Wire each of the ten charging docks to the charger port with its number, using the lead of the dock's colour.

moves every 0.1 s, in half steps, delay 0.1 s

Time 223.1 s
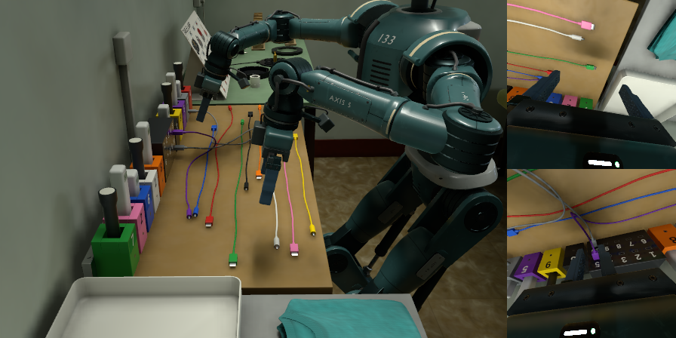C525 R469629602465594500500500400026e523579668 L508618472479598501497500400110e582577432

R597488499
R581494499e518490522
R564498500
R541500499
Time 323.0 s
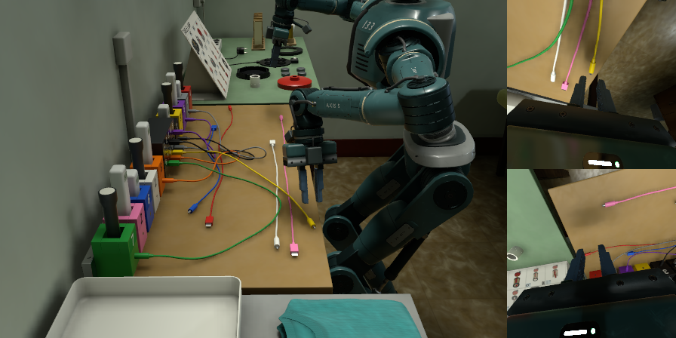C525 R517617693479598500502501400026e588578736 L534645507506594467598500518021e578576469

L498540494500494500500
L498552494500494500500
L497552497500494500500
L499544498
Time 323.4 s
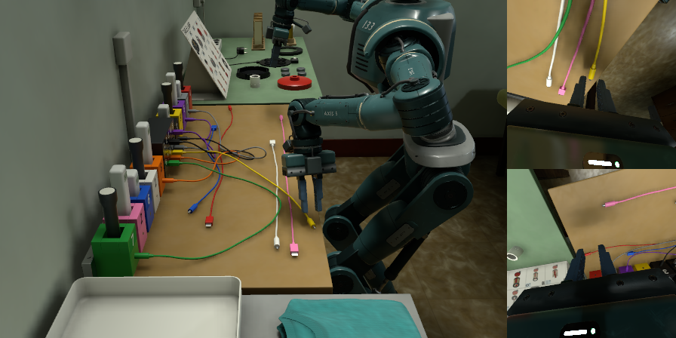C525 R517617693479598500502501400026e588578736 L534655506508594467597500522021e574578469

L499532498500498500500
L500516500
L498506501
hold
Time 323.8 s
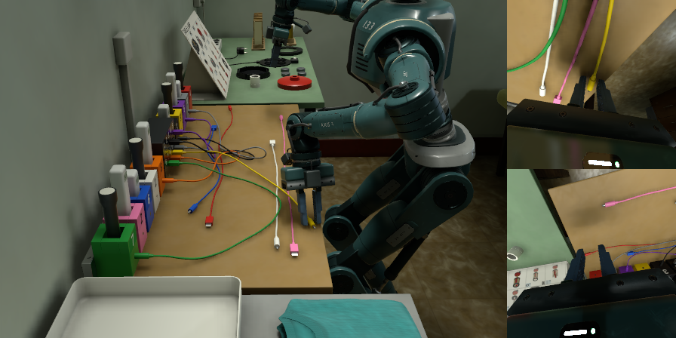C525 R517617693479598500502501400026e588578736 L534658506508594466597500523021e573579470

hold
L500506500501500502479
hold
hold
L491506498501500502500
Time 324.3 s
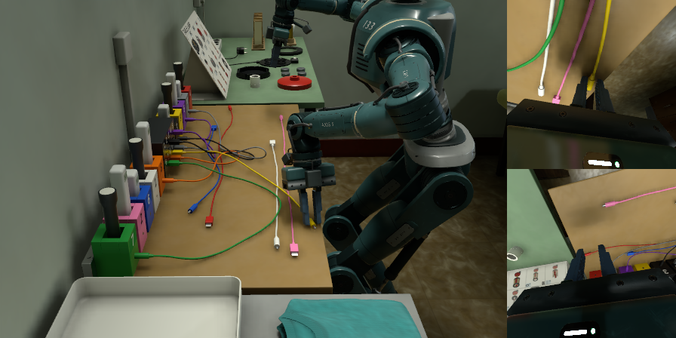C525 R517617693479598500502501400026e588578736 L535658506508594466597500523012e573579470

hold
hold
L493492498
L495466497
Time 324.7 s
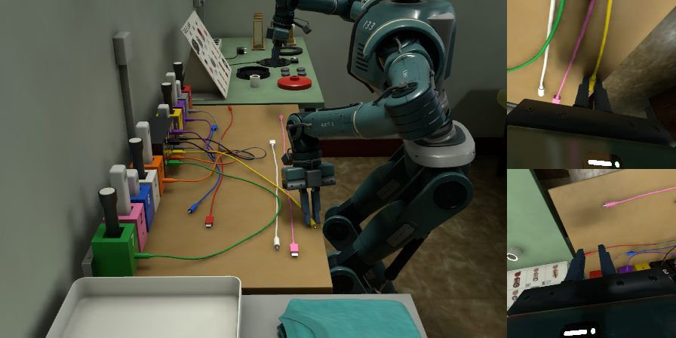C525 R517617693479598500502501400026e588578736 L534658506509594467597499523011e573579470

L500432500
L502406501
L500400500
L501408498
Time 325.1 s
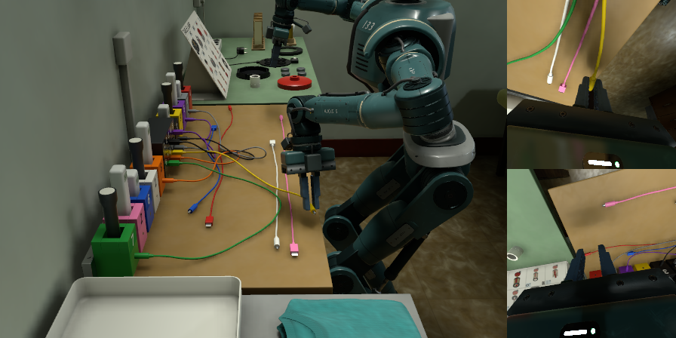C525 R517617693479598500502501400026e588578736 L534641506507594467597500523011e579575469

L502422499
L502438499
L500460500
L500482500
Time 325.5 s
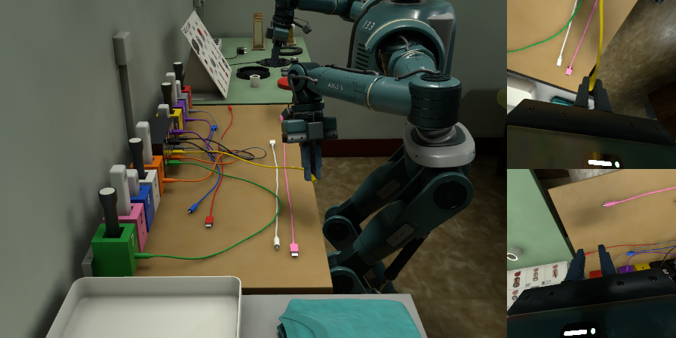C525 R517617693479598500502501400026e588578736 L534628506508594467597500523011e581574469

hold
hold
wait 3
B501496496
B502488488
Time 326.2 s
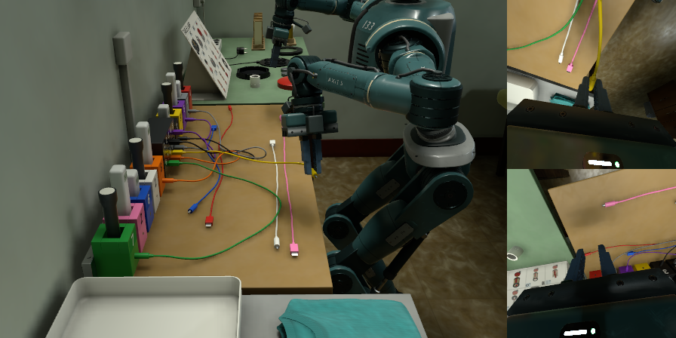C525 R517617693479598500502501400026e588578737 L534627506508594467597500523011e580574469

B503480480
B504474474
B505471471
B505472472
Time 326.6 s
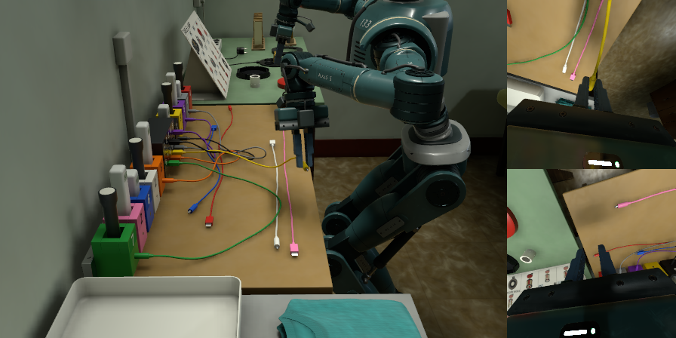C525 R524617709479598502495501400026e598578748 L527627522505594466599500516011e571574482

L500500500 B504477477
B503485485
hold
hold
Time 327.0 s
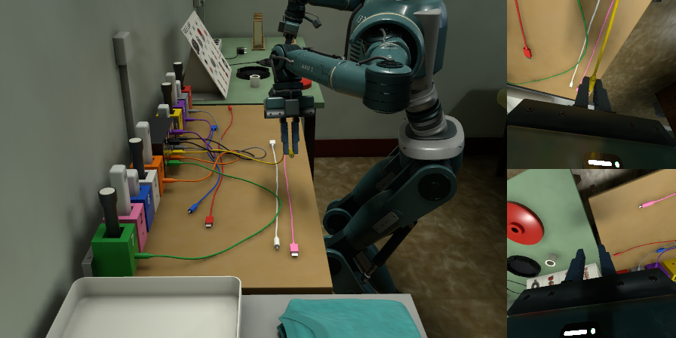C525 R529618721479598502490500400026e604578755 L523627533504594466599500511011e564574491

hold
hold
hold
hold
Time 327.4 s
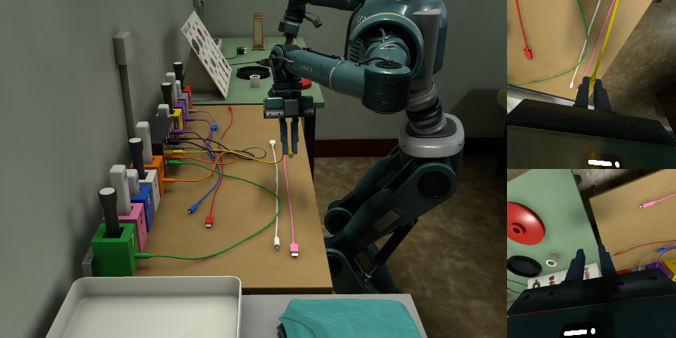C525 R528617720479598503490501400026e604578755 L523627532504594466599500512011e565574490

L499498502
L494486522
L488474540
L483474546500504500500
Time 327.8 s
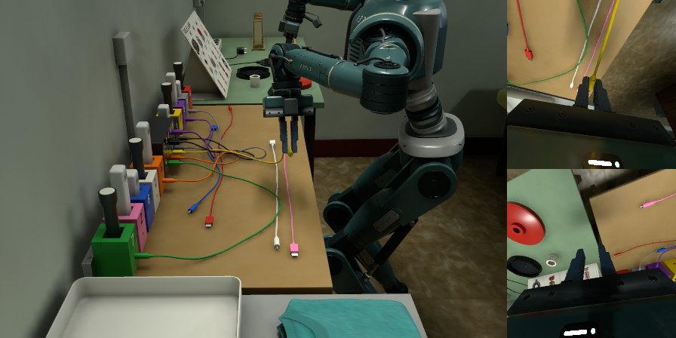C525 R528617720479598503490501400026e604578755 L522624537504594466599500512011e559576492

L484478541500508500500
L486482541500510500500
L485482539500510500500
L483480546500512500500
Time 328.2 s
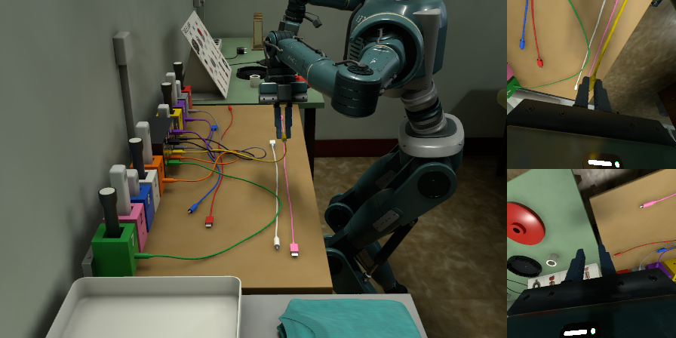C525 R528617720479598503490501400026e604578755 L518620545502594466600500505011e547578496

Re501500502 L472474567500524500500e424468543
L464470590500536500500e407460562
L461474601500540500500e407452572
L459480602500540500500e419444577
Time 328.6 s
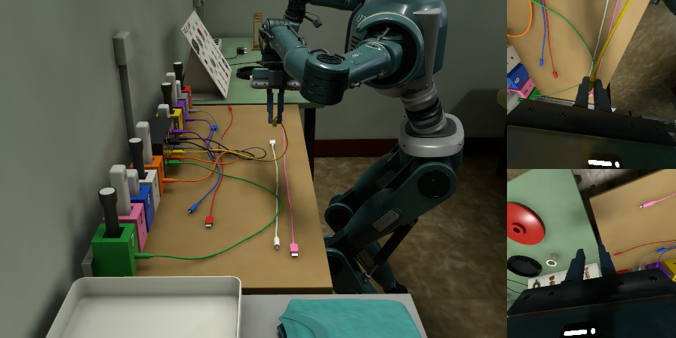C525 R528618720479598503490501400026e604578755 L512615560495594466599500486011e529570508

L457484602502540499500e433434584
L455490603502542499500e446430587
L455494603502542499500e456436590
L455498603501540502500e458458590
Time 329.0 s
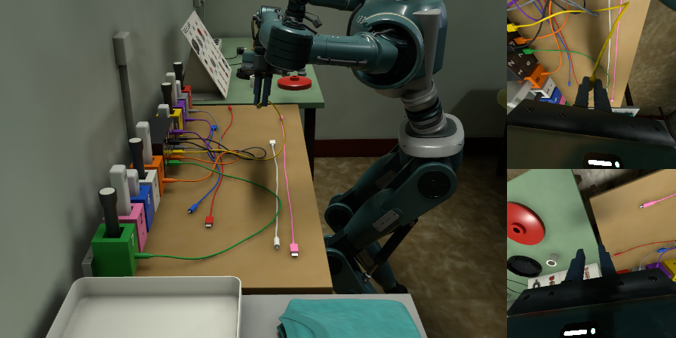C525 R528617720479598503490501400026e604578755 L502612584485594469589499455011e517556526

L453504603502540501500e459486589
L450510602502542499500e464500584
L446516599502542499500e470506580
L443520598502542499500
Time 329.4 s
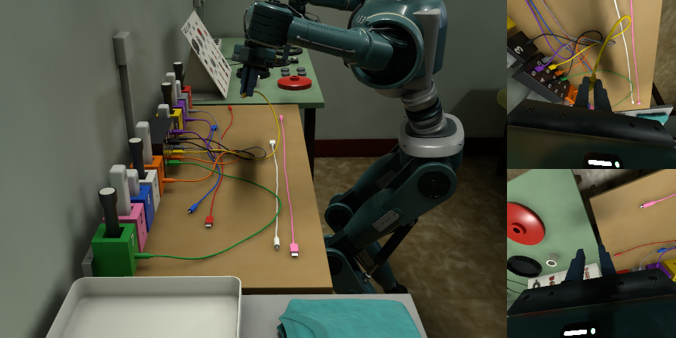C525 R528617720479598503490501400026e604578755 L493613603478594474574499433011e509554545

L440528592502542501500
L436536587502540501500
L434546579502540499500
L430554572500542500500
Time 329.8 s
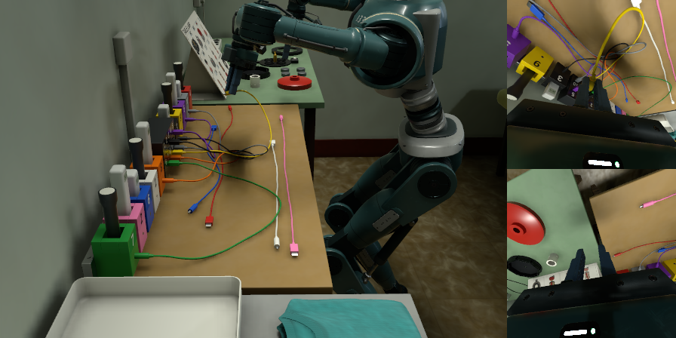C525 R528617720479598503490501400026e604578755 L480619622471594482552500415011e505559559

L429564562501542502500
L429572554502542501500
L432578547502542499500
L436582540502540499500
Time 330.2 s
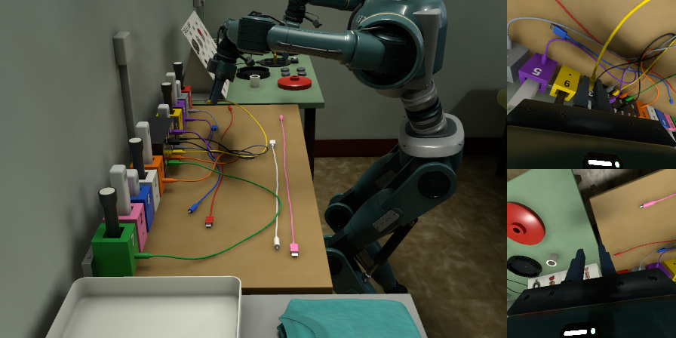C525 R528617720479598503490501400026e604578755 L466633635467594492524500403011e503569569

L444582531502534499500
L454576520502528499500
L467562509500516500500
L480544501
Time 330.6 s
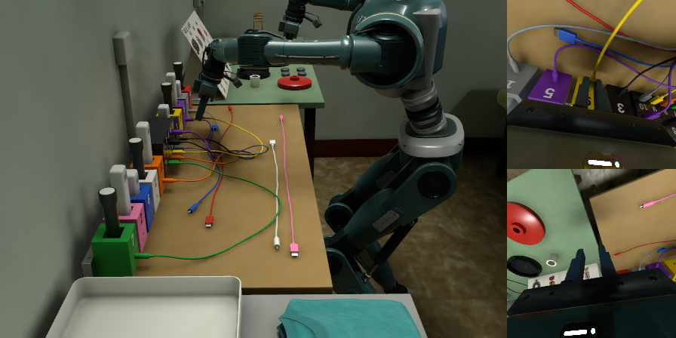C525 R528617720479598503490501400026e604578755 L455648641466594500501500400011e503579575

L491522498
hold
hold
hold
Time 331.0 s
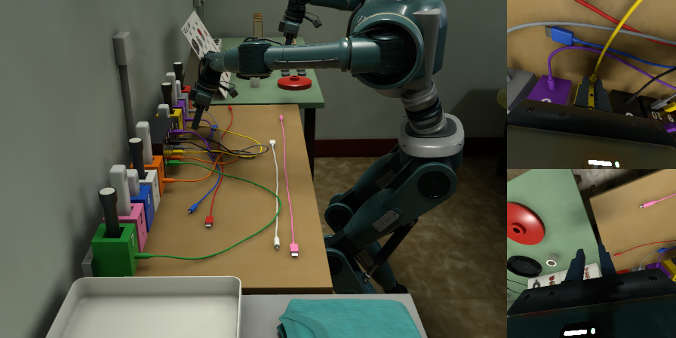C525 R528617720479598503490501400026e604578755 L453653641466594500500500400011e503581576

hold
L494502491
L488502485
L484502488e500496494
L486500495e501498502
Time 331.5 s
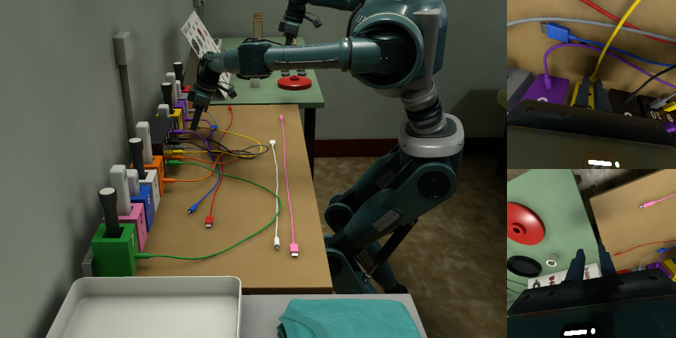C525 R528617720479598503490501400026e604578755 L452653639466594500500500400011e503581575

L486500502e502498508
L486500502
L484500500
L484500500
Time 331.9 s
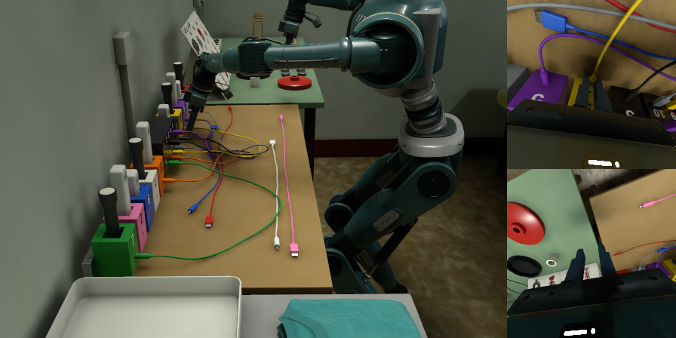C525 R528617720479598503490501400026e604578755 L449653639467594500500500400011e503581577

hold
hold
L490502501501502504500
hold
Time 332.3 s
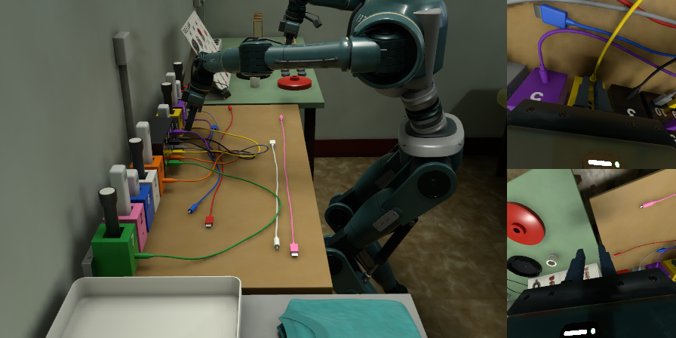C525 R529617720479598503490501400026e604578755 L448653639467594499501499400011e503582577

hold
L484500500
L477500500
L478500502
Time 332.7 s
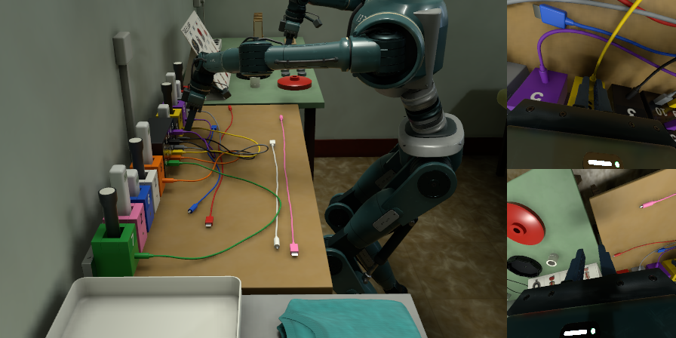C525 R529617720479598503490501400026e604578755 L447653639467594499500499400011e504582578

hold
hold
L490500501
L496500501
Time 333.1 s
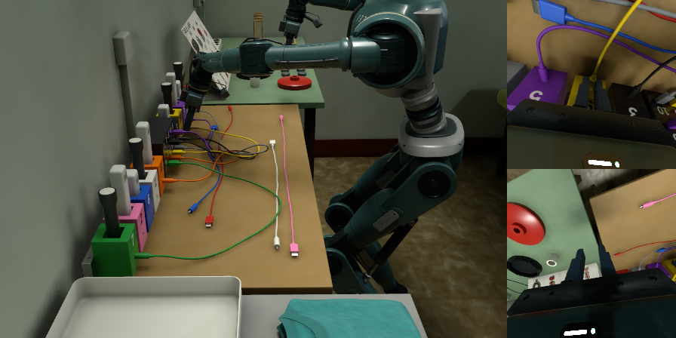C525 R529617720479598503490501400026e604578755 L447653639467594499500499400011e504582578

L501500502
L502500501
hold
L502500501
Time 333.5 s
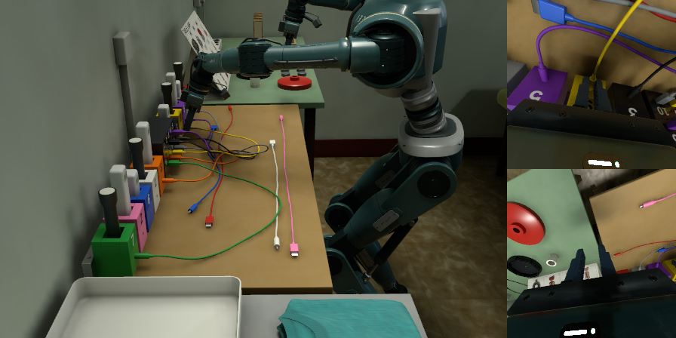C525 R528617720479598503490501400026e604578755 L447653639465594500500500400011e503582577

hold
hold
L502500501502500499515
hold
L502500499
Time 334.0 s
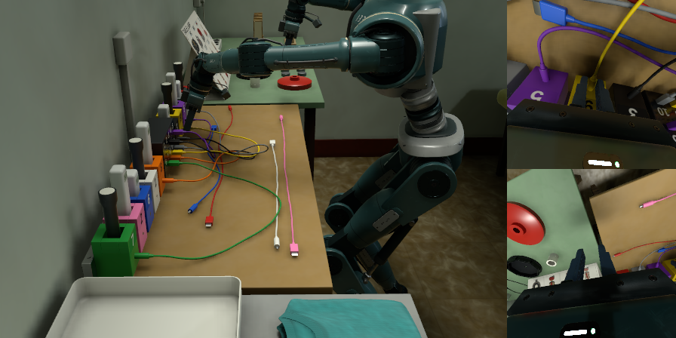C525 R528617720479598503490501400026e604578755 L447653639466594501500501400026e503582576

hold
L505486497
L514460492
L529436476498498501500
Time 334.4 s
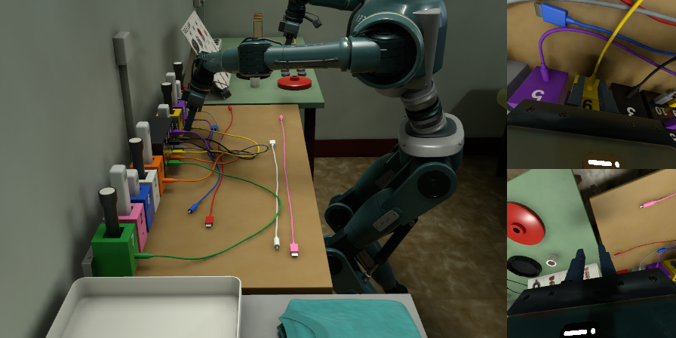C525 R528617720479598503490501400026e604578755 L449649639466594501500501400026e503580574

L542428454500492500500e497444435
L546436432500482500500
L547450413499470498500
L544466401499464498500
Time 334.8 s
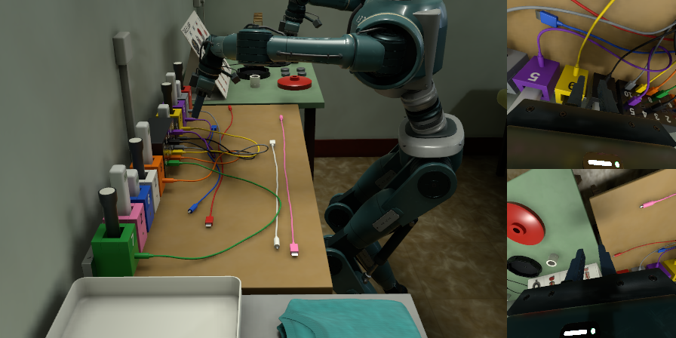C525 R528617720479598503490501400026e604578755 L458636626466594496512501401026e503570559

L537480391499460498500
L528490387499460498500
L523496384499460498500e526488419
L519500385500460500500
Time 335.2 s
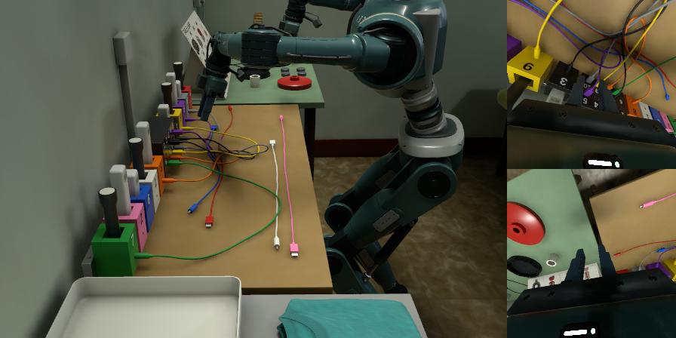C525 R528617720479598503490501400026e604578755 L465633603469594487539501408026e508567540

L517504384498458501500
L515506384498458499500
L513506385499460498500
L511508385500462500500e546504430
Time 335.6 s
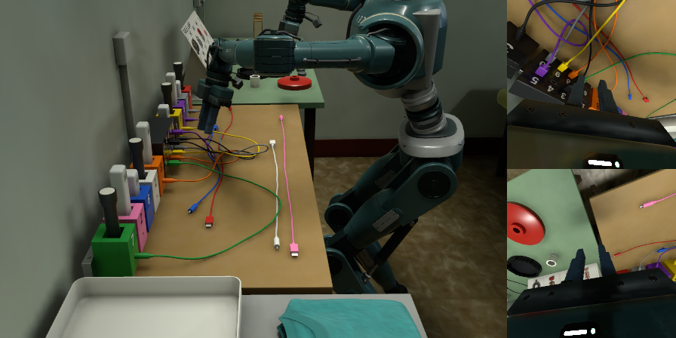C525 R528617720479598503490501400026e604578755 L468634575475594478567500426026e516568524

L511510385500460500500
L512510387500460500500
L512512387499460498500
L512512387499460498500
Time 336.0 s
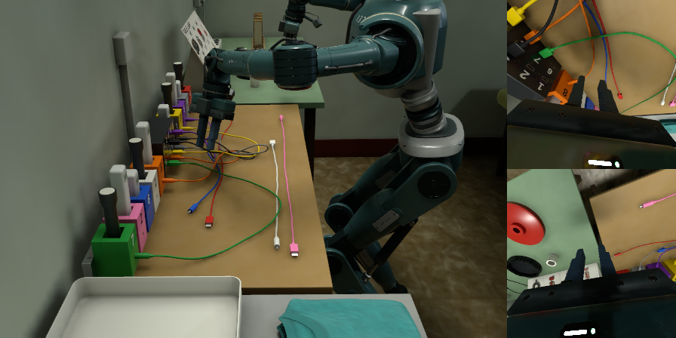C525 R528617720479598503490501400026e604578755 L471636554481594472584500445026e526570511

L512514387498460501500
L512516389498462501500e549506460
L512520389500462500500
L512522396500460500500
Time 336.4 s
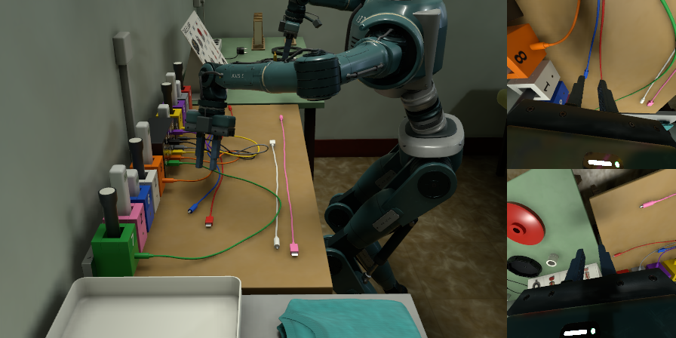C525 R528617720479598503490501400026e604578755 L474640528491594467597500475026e536573502

L514526403500460500500
L512524420500466500500
L511522439500474500500
L507516463498482501500
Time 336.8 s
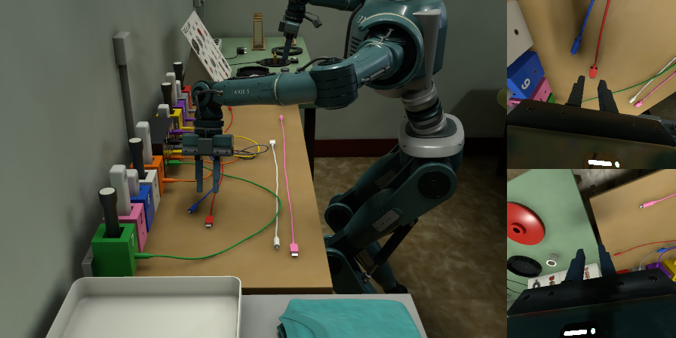C525 R528617720479598503490501400026e604578755 L476645512499594466600500498026e542575499

L502508483
L499502496500498500500
hold
hold
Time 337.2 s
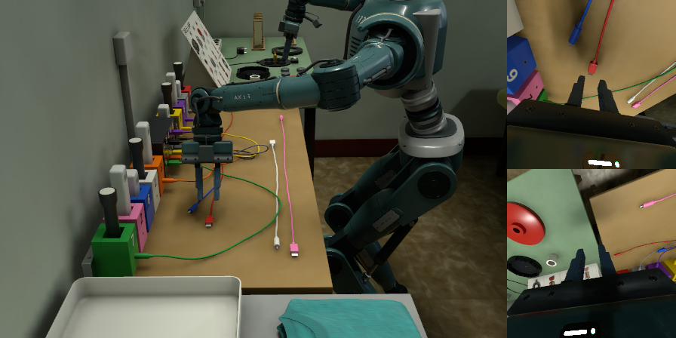C525 R528617720479598503490501400026e604578755 L476645511500594466600500500026e542576498

L499520498
L501540496
L500554494500502500500
L498554494
